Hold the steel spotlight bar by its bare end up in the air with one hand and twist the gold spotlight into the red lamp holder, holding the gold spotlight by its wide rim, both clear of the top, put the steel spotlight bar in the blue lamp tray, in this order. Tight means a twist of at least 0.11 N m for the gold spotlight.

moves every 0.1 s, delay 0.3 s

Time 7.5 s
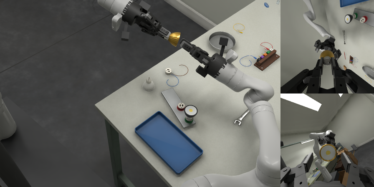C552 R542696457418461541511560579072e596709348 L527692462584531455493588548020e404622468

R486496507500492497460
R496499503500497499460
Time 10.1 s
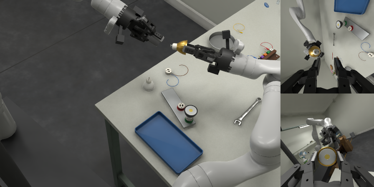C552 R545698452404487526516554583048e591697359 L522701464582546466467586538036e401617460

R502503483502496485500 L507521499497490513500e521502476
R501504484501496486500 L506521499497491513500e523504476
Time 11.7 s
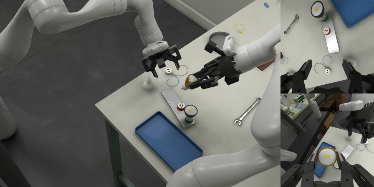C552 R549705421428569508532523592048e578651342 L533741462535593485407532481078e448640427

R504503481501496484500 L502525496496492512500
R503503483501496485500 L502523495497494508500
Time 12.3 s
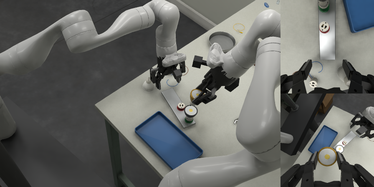C552 R551707409455589505529510595048e564633329 L534755459510598482408502461078e463662432

hold
hold
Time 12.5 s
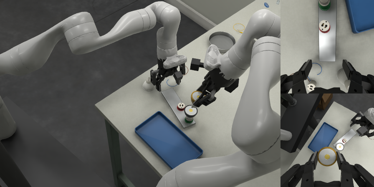C552 R552707407461592505528507596048e562631328 L535758459509598481409500459078e463662432

R500500500
L500504499
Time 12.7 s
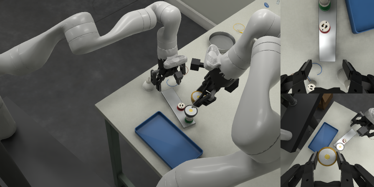C552 R552707408461592504528507596048e562631328 L535758459509598481409500459078e464663432

L501512497
L502517495e505509494
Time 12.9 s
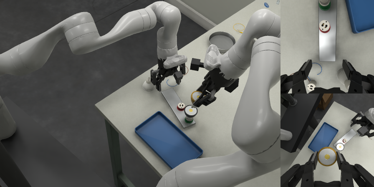C552 R552707408460592504528507596048e562631328 L535758459509598481409500459078e464663432

L502515496
L501509498500500500460
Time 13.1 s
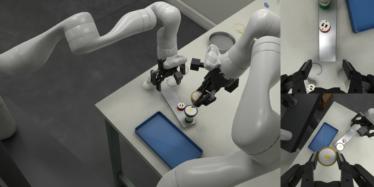C552 R552707408460592504528507596048e562631328 L535759459509598481409500459078e464663432

L500505500500500500460
L500503500500500500460
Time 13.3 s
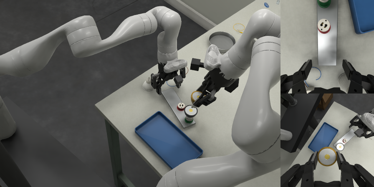C552 R552707408460592504528507596048e562631328 L535763458508598481409500459078e465665431

hold
L500500500500500500460
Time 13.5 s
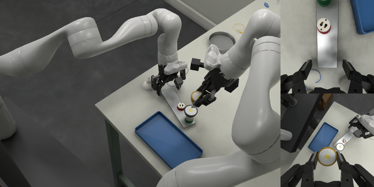C552 R552707408460592504528507596048e562631328 L535765458508598481409500459078e465666431

L500500500500500500460
L500500500500500500490
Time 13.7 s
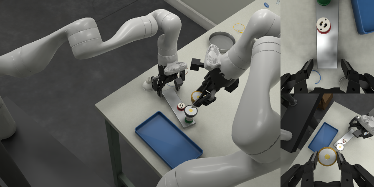C552 R552707408460592504528507596048e562631328 L535765457508598481409500459065e466666431

L500500500500500500490
L500500500500500500490
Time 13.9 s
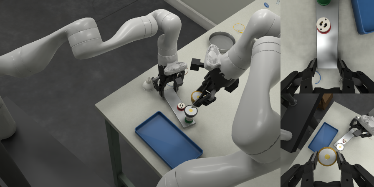C552 R552707408460592504528507596048e562631328 L535765457508598481409500459053e466666431

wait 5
R500500501500499497500 L500492500
R501500502501499494500 L500484499
R500500503501499493500 L500474497500499499500
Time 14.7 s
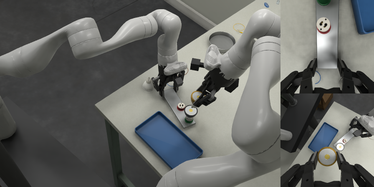C552 R552707408460592504528507596048e562631328 L535765457508598481409500459053e466666431

R501500503501499493500 L498470494500498499500
R501501503500498493500 L494469486499496500500
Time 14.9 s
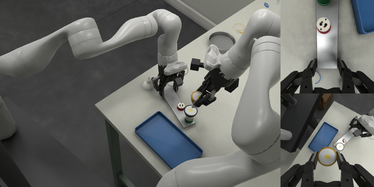C552 R552707408462592504528507596048e562631329 L535765458508598481409499459053e465666431

R501501503500499493500 L490470476499495500500
R501500503501499493500 L486476464499494500500
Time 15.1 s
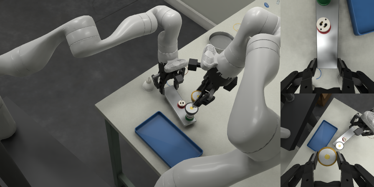C552 R552707408465594505527505596048e559629328 L535761457508598482409500458053e464663430

R501500502501499494500 L483483459500493500500e480475461
R501500502501499496500 L483490459500493500500
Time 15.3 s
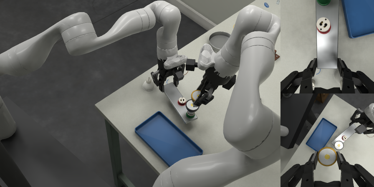C552 R552708409471596504526503596048e557627329 L534752455509598482411500455053e462659428

L485493463499494500500
L486495469499495501500
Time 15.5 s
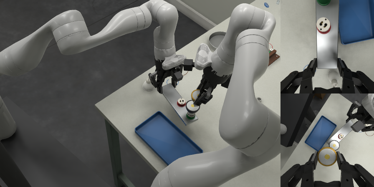C552 R552708410476597505526502597048e555626329 L531747447510598482413500451053e457652421

L489495473499496500500
L492496478499497500500
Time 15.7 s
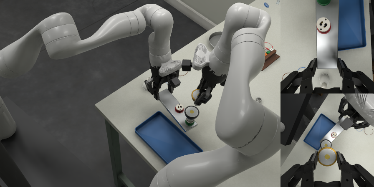C552 R553708410479598505525500597048e554625329 L527745438512598483416501446053e453647412

L493498485499498500500
L496499493
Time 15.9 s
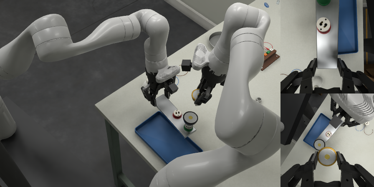C552 R553708410480598505525500597048e553625329 L524744431512598483418500443053e449644407

hold
hold
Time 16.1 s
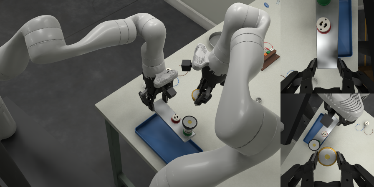C552 R553708410480598505525500597048e553625329 L523743427512598483419500441053e446642403

hold
R490508501 L500499500500499499500
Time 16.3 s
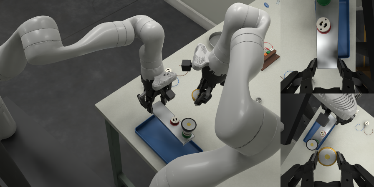C552 R553708410480598505525500597048e553625329 L521743424513598483420500440053e445641402

R480517501
R474523501499500500500e499499502 L500499499
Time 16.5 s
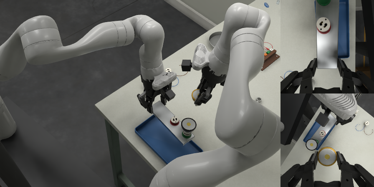C552 R553708410480598505525500597048e553625329 L521743424512598483420500440053e445641402

R475523500
R477523497
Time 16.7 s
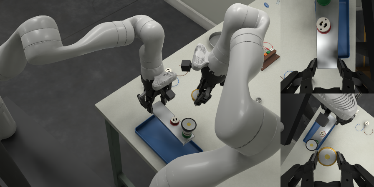C552 R551709410479598505525500597048e553625329 L521743424513598484420500439053e445641402

R480520493
R486515493
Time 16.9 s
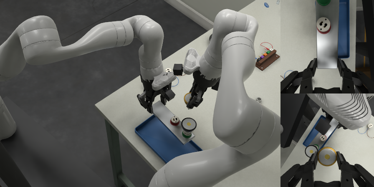C552 R547713410480598505525501597048e553625330 L521743424513598484421500439053e445641402

R491510495
R495505497
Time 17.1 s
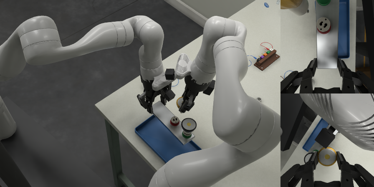C552 R540720410479598504525502597048e552624330 L521743424513598484421500439053e445641401

hold
hold
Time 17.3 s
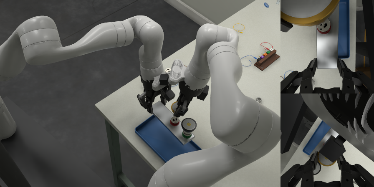C552 R537723408480598504525501597048e551624330 L521743424513598484421500439053e445641402

hold
hold
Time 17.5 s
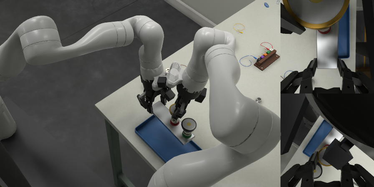C552 R536725408479598504525501597048e551623329 L521743424513598484421500439053e445641402

R500501500
R500503500501499500500
R500504500
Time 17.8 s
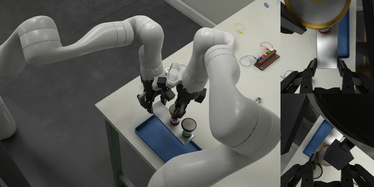C552 R536724408479598504525501597048e551623329 L521743424513598484421500439053e445641402

hold
R500502500
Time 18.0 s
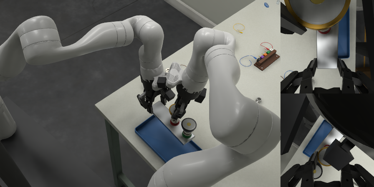C552 R536725408479598504525501597048e551623329 L521743424513598484421500439053e445641402

R500503500
R500503500
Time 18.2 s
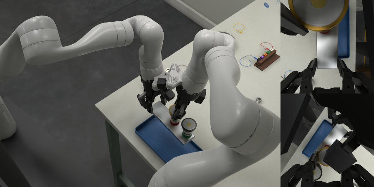C552 R536726408479598505524500597048e552624329 L521743424513598484421500439053e445641402

R500503500
R500503500
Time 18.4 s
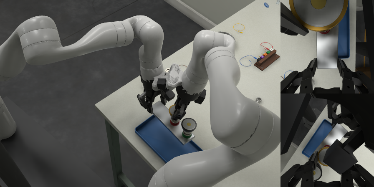C552 R536726408479598505524500597048e552624329 L521743424513598484421500439053e445641402

R500502500
R500501500
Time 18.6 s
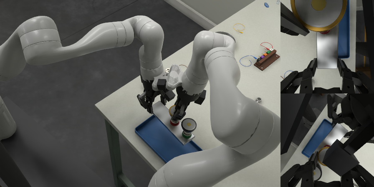C552 R536727408479598505524500597048e552624329 L521743424513598484421500439053e445641401

hold
hold
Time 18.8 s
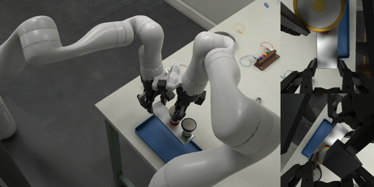C552 R536727408479598505524500597048e552624329 L521743424513598484421500439053e445641402

hold
R500500500500504500500
R500500500500510500500
R500500500500515500500
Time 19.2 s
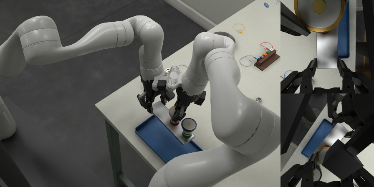C552 R536728408479598505524500597048e552624329 L521743424513598484421500439053e445641402

R500500500500518500500
R500500500500518500500
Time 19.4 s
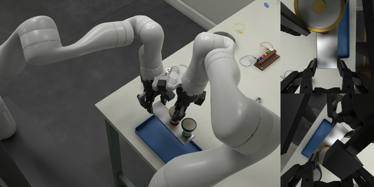C552 R536728408479598506526500596048e552624329 L521743424513598484421500439053e445641402

R500500500500519500500
R500499500500519500500
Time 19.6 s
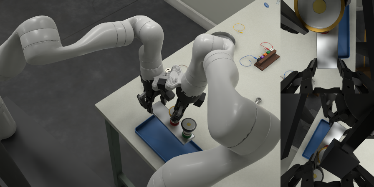C552 R536728408480598508537500593048e549622328 L521743424513598484421500439053e445641402

R500499500500519500500
R500500500500518500500
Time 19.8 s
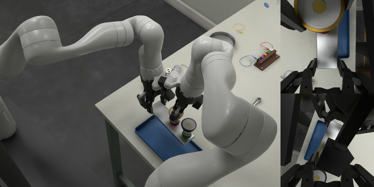C552 R536728408481598511550500587048e546620327 L521743424513598484421500439053e445641402

R500500500500518500500
R500500500500519500500
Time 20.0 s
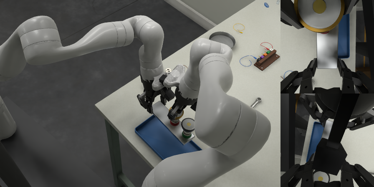C552 R536728408483598513562500579048e542618326 L521743424513598484421500439053e445641402

R500500500500519500500
R500499500500517500500
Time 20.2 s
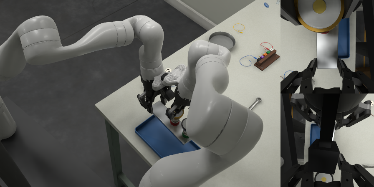C552 R536728408485598515570500571048e538616325 L521743424513598484421500439053e445641402

R500499500500514500500
R500500500500511500500
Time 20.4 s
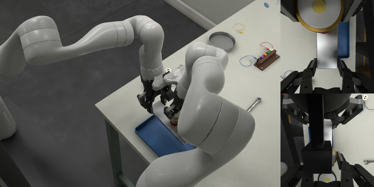C552 R536728408487598518582500558048e534614324 L521743424513598484421500439053e445641402

R500500500500509500500
R500500500500507500500
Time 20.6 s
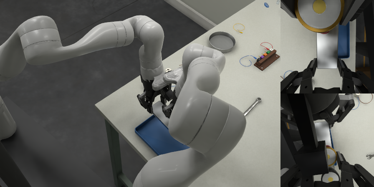C552 R536728408489598519587500549048e531613324 L521743424513598484421500439053e445641402

R500500500500505500500
R500500500500503500500
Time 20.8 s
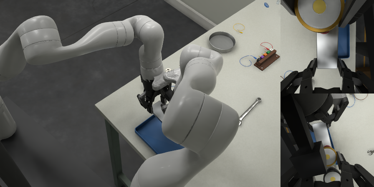C552 R536728408491598520592500539048e528612324 L521743424513598484421500439053e445641402

R500500500500503500500
hold
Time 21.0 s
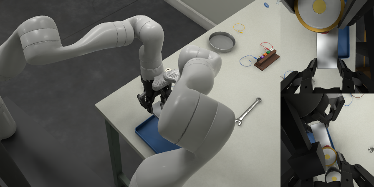C552 R536728408493598520594500534048e527612324 L521743424513598484420500439053e445641402

hold
R501498501500501500500
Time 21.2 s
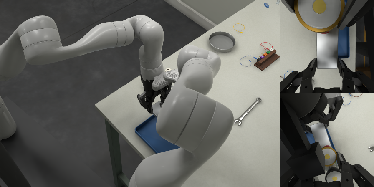C552 R536728408493598521595500532048e526612324 L521743424513598484420500440053e445641402

R501497501
R500497501500501500500
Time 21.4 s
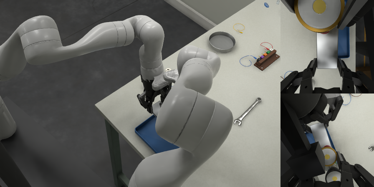C552 R536728408493598521595500531048e526612324 L521743424513598483420500440053e445641402

hold
L500501500
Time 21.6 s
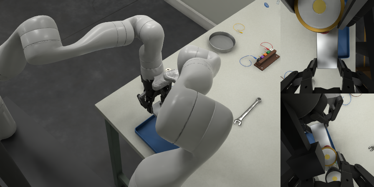C552 R536728408493598520595500532048e526612324 L521743424513598483420500440053e445641402

hold
hold
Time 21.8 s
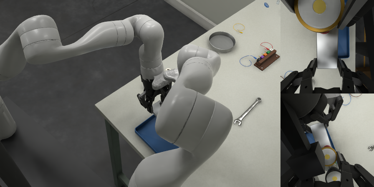C552 R536727408493598520595500532048e526612324 L521742424513598483420500440053e445641402

R500499500
hold
R500498500
hold
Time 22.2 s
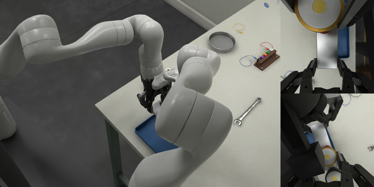C552 R536727408493598520595500532048e526612324 L521742424513598483420500440053e445641402

hold
hold
hold
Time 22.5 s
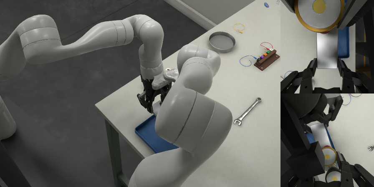C552 R536727408493598520595500532048e526612324 L521742424513598483420500440053e445641402

R500500500
R500501500500501500512
R500501500
hold
